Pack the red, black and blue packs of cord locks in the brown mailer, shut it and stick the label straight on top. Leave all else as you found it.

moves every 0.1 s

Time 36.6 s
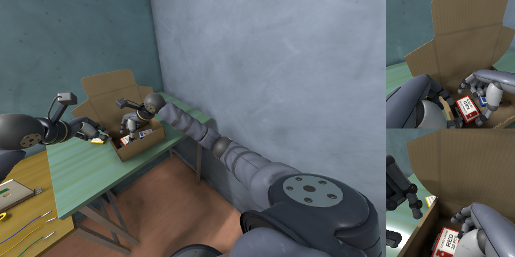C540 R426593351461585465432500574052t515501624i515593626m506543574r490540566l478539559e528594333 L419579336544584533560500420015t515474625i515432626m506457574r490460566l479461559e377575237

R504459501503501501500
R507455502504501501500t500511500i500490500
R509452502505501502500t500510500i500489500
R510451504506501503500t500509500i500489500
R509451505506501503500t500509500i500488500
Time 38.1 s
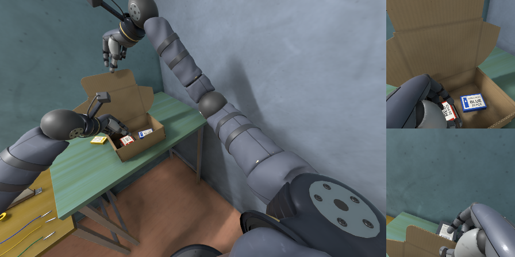C540 R424530373454588489434475571014t515526625i515567626m506543574r490540566l479539560e514552341 L432585347544584533560500420014t515474625i515433626m506457574r490460566l479461559e385577249

R493517508501501500500 L507518499
R498519502 L506512496
R501514500 L504507495
R501509500 L504503496
hold
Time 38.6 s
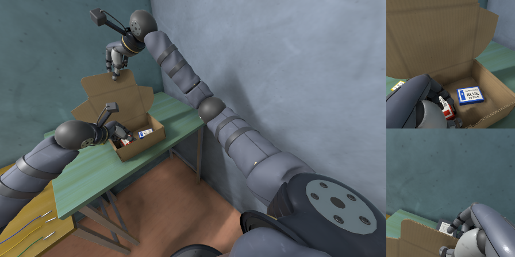C540 R423537375454588490435474571014t515526625i515567626m506543574r490540566l479539560e514557341 L435591346544584533560500420014t515474625i515433626m506457574r490460566l479461559e385580248

hold
hold
Rt500506500i500493500 L500499499
hold
Rt500506500i500493500
Rt500505500i501493500
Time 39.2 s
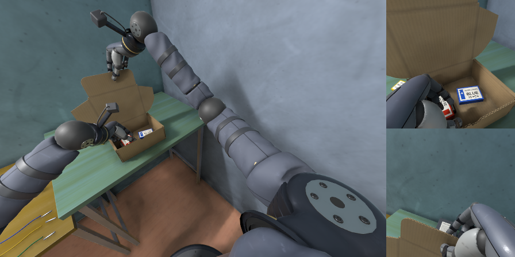C540 R423538375454588490435474571005t515531625i515561626m506543574r490540566l479539560e515558341 L435591346544584533560500420014t515474625i515433626m506457574r490460566l479461559e385580248

Rt500505500i501493500
Rt500505500i501493500
Rt500505500i501494499
Rt500505500
R500500499501500501500
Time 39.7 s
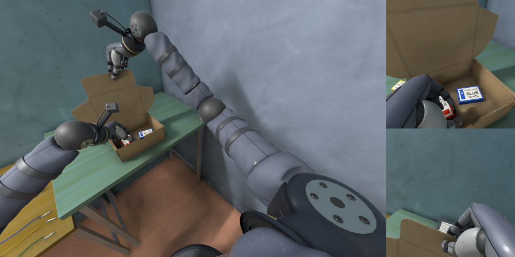C540 R423538375454588490435474571000t515537625i517553626m506543574r490540566l479539560e515557341 L435591346544584533560500420014t515474625i515433626m506457574r490460566l479461559e385580248

R501500498503500503500t501511496i502488496m500500499r500500499l500500499e507506502
R502501497506500506500t502520491i504478490m500500497r500500497l500500497
R504502496510500509500t503527486i505470484l501500497
R505502496512500511500t503527487i505472485m500500497r500500497
R505502495513500512500t503528487m500500497r500500497l501501498
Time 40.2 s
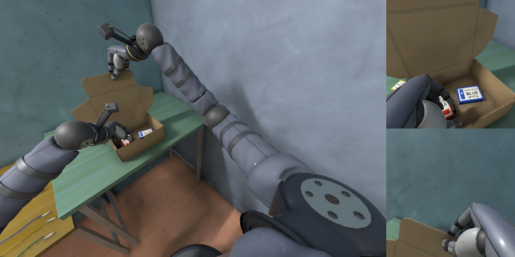C540 R424538374443582502439457566000t516539624i517551625m506544571r490540563l479539557e521566342 L435591346544584533560500420014t515474625i515433626m506457574r490460566l479461559e385580248

R505502495514500513500m500500497l501501498
R506503494514500514500m500500497r500500497l500500498 Lt500500499
R506504493514500513500m500500497r500500497l500500498
R506505493514500513500 Lt499501499
R506506494514499513500i505472485m500500497r500501497l500501498 Lt499501500
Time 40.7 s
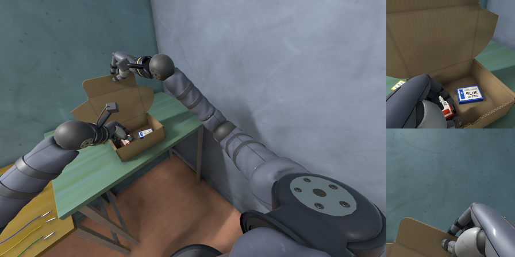C540 R426539371426564521453428552000t516539624i517552625m506544567r490540559l479540554e530582340 L435591346544584533560500420013t515473624i515433626m506457574r490460566l479461559e385580248

R506507493514499514500
R507510493514500514500 Lt499502501
R508512492514500514500m500501498r500501499l500501498
R508516492514500513500
R507520492513500512500
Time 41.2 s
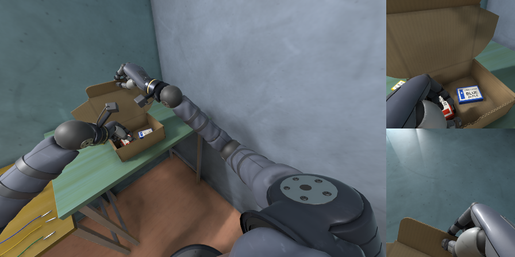C540 R430542367413537534473408530000t516539624i517552626m506544563r490541557l478542551e537600331 L435591346544584533560500420013t515473624i515433626m506457574r490460566l479461559e385580248

R506524494512501511500r500501499
R504527496511501510500 Lt500503500
R501529499509500508500
R498529502507500507500
R497524503505500505500t501513495i502485494
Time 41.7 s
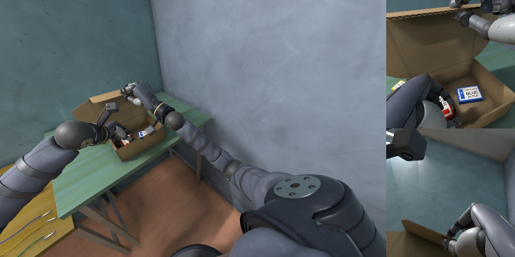C540 R433553364409513539490401511000t515540624i517551625m506545563r490542556l478542551e540615318 L435591346544584533560500420013t515473624i515433626m506457574r490460566l479461559e385580248

R497516503t501500500i500501500
R498505503499500498500t501499500i500502500 Lt499503501
R499494502495500495500t501499499i500503500
R500484501492500492500t501497499i500502499 Lt499503501
R501479499489500490500t500492500i499507499m500500502r500499502l500499501
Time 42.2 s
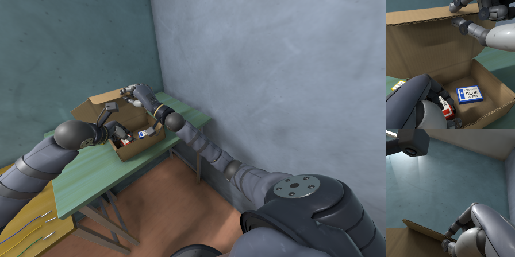C540 R432552364409518538487402514000t515538624i516556626m506545563r490542556l478542551e541613320 L435591346544584533560500420014t515474625i515433626m506457574r490460566l479461559e385580248

R504477496488501489500t500489501i499514499m500499505r500497503l501498505
R507475493488500489500i499514499m500499504r500499506l500499504e502473524
R508477492490500490500i499510499m500499507r500499504l501498504e503472522
R507483492492500493500i500501500m500501504r500500503l500499504e500479515
R504490494495500496500t500499500i500497501m500500506r500500502l501499504
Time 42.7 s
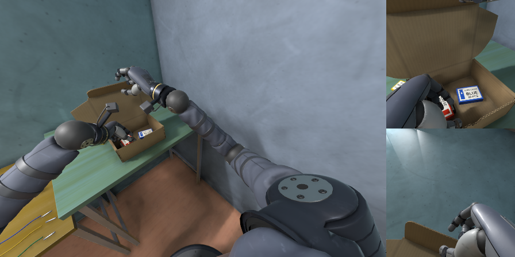C540 R436542361415541533470411533015t515527624i515571625m506543571r490540562l478539556e541601331 L435591346544584533560500420015t515475625i515433626m506457574r490460566l479461559e385580248

R502496498m500500502r500500502 Lt500501500
Rm500500502r500500502
Rm500500501r500500502l500500501
Rr500500502
R501499501499500499500m500500501 L499497500
R503498503497500498500 L498493501t500500499
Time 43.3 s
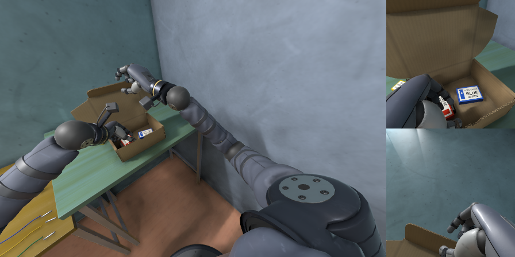C540 R436541360416543532468412535014t515527624i515568626m506543574r490540565l479539559e541599332 L435591346544584533560500420015t515475625i515433626m506457574r490460566l479461559e385580248

R506496507493500498500 L493486501500499499500t500499500
R510494512488501497500r500500501 L486480499501498499500e496494498
R513493515485501495500 L475477496502496498500
R515493517484501495500 L466477491502494497500
R515494518484500495500 L462478486503492496500
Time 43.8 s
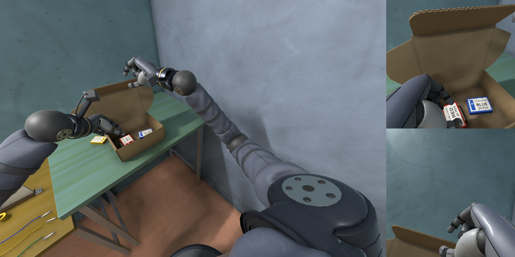C540 R442539366419555522463424554014t515527624i515568626m506543574r490540566l479539559e543592336 L424580344544582537564500423014t515474625i515433626m506457574r490460566l479461559e381576244

R516496520484500494500 L462479483504491496500
R516497523484501494500 L462479483504490497500
R515500524484501495500 L462478483504489497500
R514504526484501495500 L462477486504489497500
R513508527484501495500 L462476491504489497500
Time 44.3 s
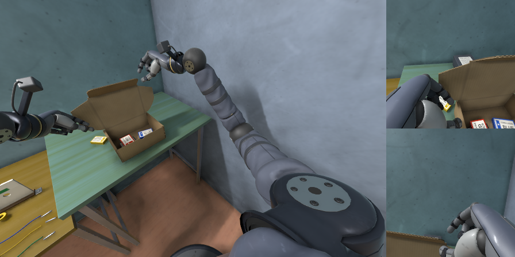C540 R451539378425566504457448574014t515527624i515568626m506543574r490540566l479539559e546582341 L403568336541576551578501437014t515474625i515433626m506457574r490460566l479461559e374573232

R510511528484501494500 L463476499504490497500
R508514529483501494500 L466476506504491498500
R505517530483501495500 L474480510503493498500
R503520531484501495500 L483486511502496499500
R500521530485501495500 L491492508501498500500e503498508
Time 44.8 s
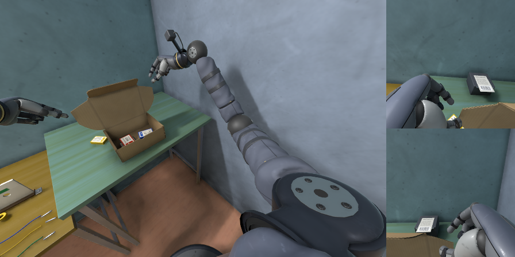C540 R455547393432571482455478586014t515527624i515568626m506543574r490540566l479539559e542575343 L387557339536571561586500449014t515474625i515433626m506457574r490460566l479461559e373568232

R499522528485501495500 L496497503500499500500
R498519523488501495500
R498514516492501497500
R499508509495500498500 L500500500
hold
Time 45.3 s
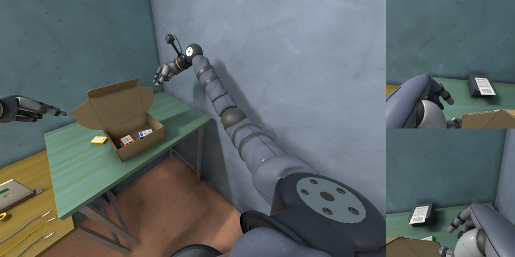C540 R454556404437571468454499589014t515527624i515568626m506543574r490540566l479539559e535569344 L386556340535571561586500450014t515474625i515433626m506457574r490460566l479461559e373568233

hold
hold
hold
R497502498 L503502502
R494504495 L506504505
